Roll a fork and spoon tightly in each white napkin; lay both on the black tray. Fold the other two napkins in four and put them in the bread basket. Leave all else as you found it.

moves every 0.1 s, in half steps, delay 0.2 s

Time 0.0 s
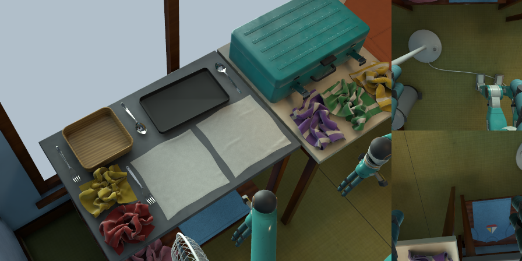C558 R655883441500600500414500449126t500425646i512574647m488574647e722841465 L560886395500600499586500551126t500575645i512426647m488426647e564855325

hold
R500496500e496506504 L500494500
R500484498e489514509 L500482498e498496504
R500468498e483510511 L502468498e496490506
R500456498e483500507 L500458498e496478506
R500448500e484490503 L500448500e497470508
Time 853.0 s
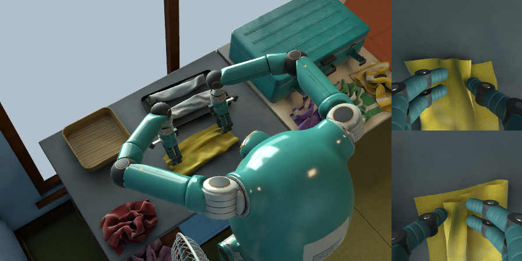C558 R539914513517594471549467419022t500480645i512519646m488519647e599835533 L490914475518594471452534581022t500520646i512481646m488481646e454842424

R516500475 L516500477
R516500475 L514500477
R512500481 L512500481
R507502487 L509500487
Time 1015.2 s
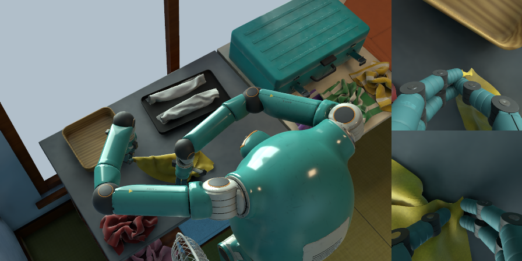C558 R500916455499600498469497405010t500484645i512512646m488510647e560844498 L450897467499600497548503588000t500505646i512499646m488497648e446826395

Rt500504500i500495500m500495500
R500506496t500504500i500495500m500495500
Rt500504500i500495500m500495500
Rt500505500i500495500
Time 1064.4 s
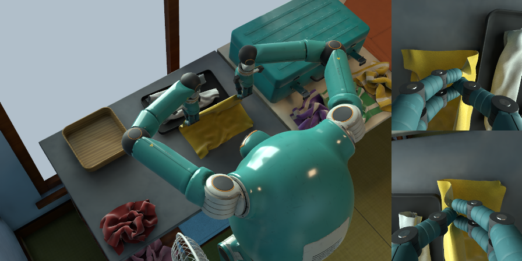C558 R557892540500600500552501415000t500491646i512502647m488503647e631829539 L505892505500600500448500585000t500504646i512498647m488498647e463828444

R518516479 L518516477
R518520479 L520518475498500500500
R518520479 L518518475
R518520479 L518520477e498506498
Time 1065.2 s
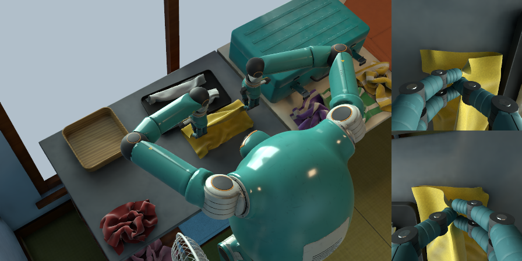C558 R564899531500600500552500415000t500491646i512502647m488503647e637832538 L513899496500600500448500585000t500504646i512498647m488498647e462832442

R511524487 L513524483
R511522489 L511524487
R511524489 L511524487
R511524491 L511524489
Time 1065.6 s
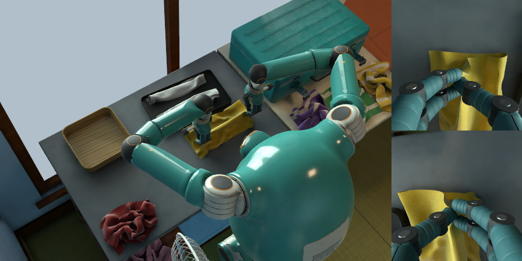C558 R567904527500600500552501414000t500491646i512502647m488503647e639834537 L516904492500600500448500585000t500504646i512498647m488498647e462835441

R509524493 L511522491
R506522494498500500500 L509522493
R506522496 L506524494498500500500
R504520498498500498500 L506520496
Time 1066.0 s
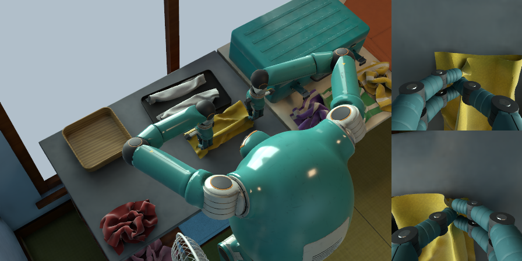C558 R569909525500600500552500415000t500491646i512502647m488503647e641836537 L518909489500600500448500585000t500504646i512498647m488498647e463838441

R504514500 L506514496
R504508500 L504508498
hold
R502500500 L502500500
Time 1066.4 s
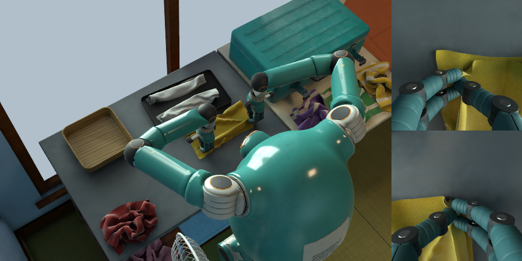C558 R570913525501600499552499415000t500491646i512502647m488503647e641839536 L520913488500600499448501585000t500504646i512498647m488498647e464841441

hold
hold
L500500500
hold
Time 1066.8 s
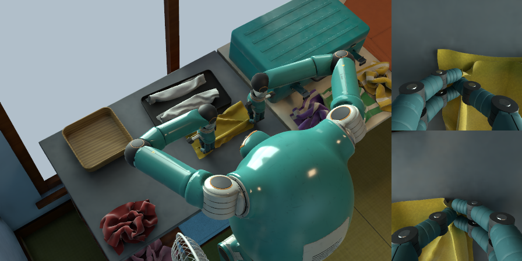C558 R570913525501600499552499415000t500491646i512502647m488503647e641839536 L520913488500600499448501585000t500504646i512498647m488498647e464841441

R502502500498502500500 L502502496498500498500
R502504500 L502502494
R502504498498500498500 L503502492498500498500
R502504498 L503502492496500498500
hold
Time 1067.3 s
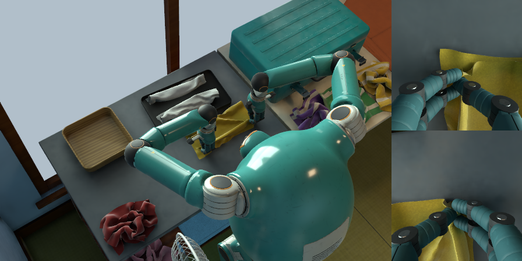C558 R571914525501600498551498414000t500491646i512502647m488503647e641839536 L521914488501600498448502585000t500504646i512498647m488498647e464842441

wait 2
Rt500525486i500482490m500481490 Lt500477485i500517490m500518489
R500500498t500511493i500496496m500495495 L500500498t500492493i500504496m500504495
R502500498498500500500t500495498i500511499m500510499 Lt500509499i500489500m500489499
R502500498t500489500i500516500m500515500 L500500496502500502500t500516500i500484500m500483499
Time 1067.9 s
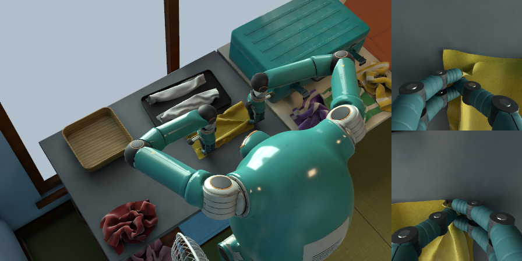C558 R571914524502600498552497414000t500491646i512503647m488503647e641839536 L521914487502600497448504585000t500504646i512498646m488498647e464842441

R502500498t500486501i500517501m500517501 Lt500517501i500482501m500483500
R500500496t500490501i500511501m500511501 L502500498t500511501i500489501m500488501
R500500496t500496500i500504500m500504500 L502500498t500504500i500496500m500496500
Lt500499500m500500501
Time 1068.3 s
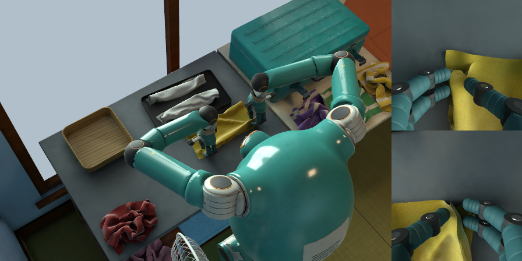C558 R571914524502600497552496414019t500481646i512518646m488517647e641839536 L521914486501600498448503585020t500519645i512482646m488483646e464842441

R502500498t500501500i500499500 L502500498t500499500
hold
hold
hold
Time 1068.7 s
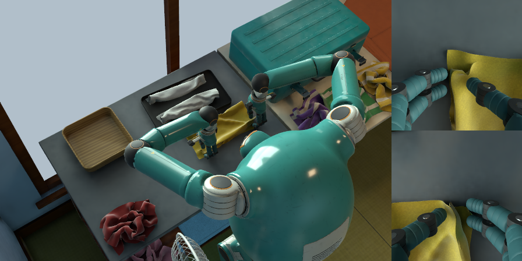C558 R572914523502600497552496414023t500479645i512519646m488520647e642839536 L522914486501600498448503585022t500520645i512481646m488481647e464842441

R500488498 L500488498
R500474496502500500500 L500474496
R500460496 L500458498
R500452494 L498452498
R499448492 L494450498
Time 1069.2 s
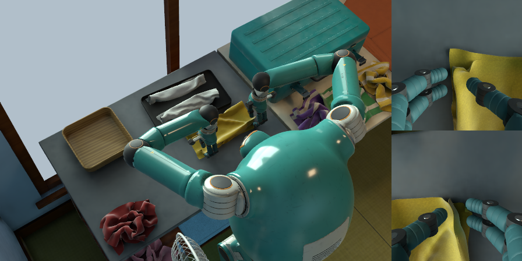C558 R572910523502600498552497414022t500480645i512519646m488520647e642838536 L522910485501600498448503586022t500520645i512481646m488481647e463841441

R497452488500498500500 L490452497
R497460490 L488460499
R496472494 L490472499
R498486496 L494484500
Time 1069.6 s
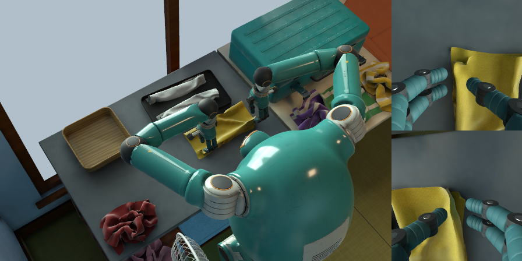C558 R571900521501600498552498415022t500480645i512519646m488520647e642832537 L520900485501600498448502586022t500520645i512481646m488481647e461835440

hold
hold
hold
R492496497500510500500t500494500i500506500m500505500 L486496497t500508500i500491500m500491499
R485494491500518500500 L469490492t500514500i500486500m500486499
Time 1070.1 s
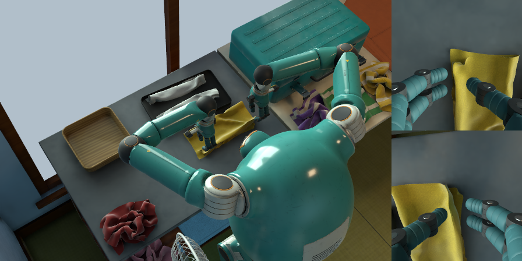C558 R571897520501600498552497415022t500480645i512519646m488520647e642831538 L519897485501600498448503586022t500520645i512481646m488481647e460832439

R475492486500526500500t500495500i500505500 L451486488m500487500e475476462
R471490482500532500500 L441484487498498498500
R469490482500534500500 L437482487
R467494481500534500500 L437486485498498500500
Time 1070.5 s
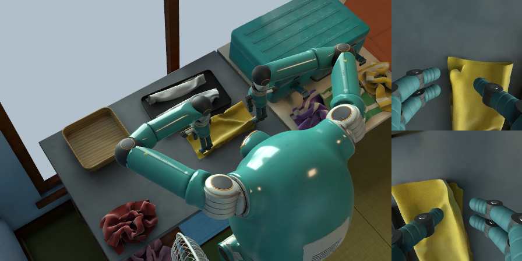C558 R568896519501600498542498409032t500475645i512524647m488524647e639831538 L513895483501600498448503585044t500531646i512470646m488470646e457830435

R465494481500534500500 L435486485
R467494479500534500500 L435488487500498500500
R468494477500534500500 L437490489
R465496479500534500500 L435492489498498500500
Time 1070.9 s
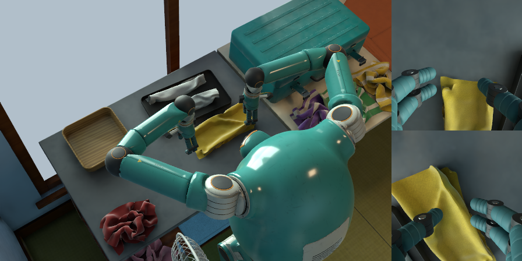C558 R561894515500600498517498402033t500474645i512524647m488524647e631833538 L500892480502600497447504585050t500534645i512467646m488467647e451825424

R464498479500534500500 L433494489498498500500
R464498477500534500500 L435496489
R464498477500532500500 L435496489500498500500
R464500477500532500500 L435498489498498500500
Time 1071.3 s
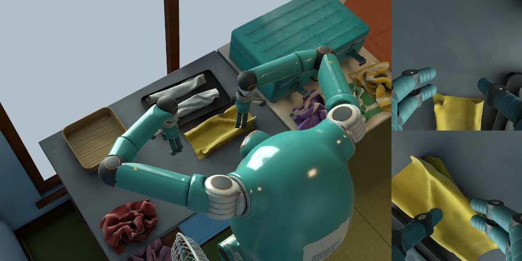C558 R553893510500600498492498400033t500474645i512524647m488524647e622835538 L486890478503600496446505584050t500534645i512467646m488467647e448823415

R464502475500534500500 L433500491
R462502475500534500500 L432502493498498500500
R462504475500534500500 L432504493
R462506475500534500500 L433506491498498498500
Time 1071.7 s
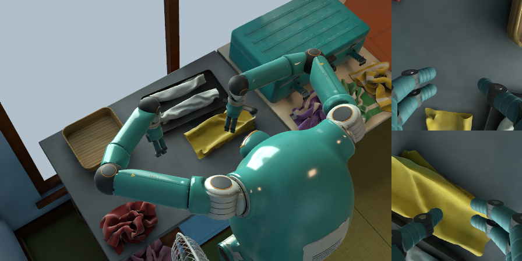C558 R545893505499600498467498405033t500474645i512524647m488524647e613837536 L471890476503600495445506583050t500534645i512467646m488467647e447821408

R460506475500534500500 L432506493
R458506473500534500500e455506484 L432506495
R458508473500534500500e455506482 L430510495500498500500
R458510473500534502500e455510480 L430512495498498500500
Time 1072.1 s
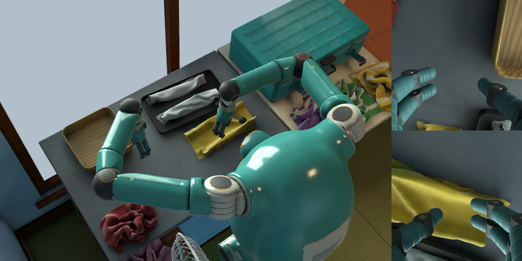C558 R537894500499600499445498417033t500474645i512524647m488524647e603840533 L457891474505600494444508582050t500534645i512467646m488467647e446821404

R458512471500534502500 L430512495
R458512471500532500500 L432512497
R466508477500526500500 L444512498500498500500
R475508484500518500500 L462510499
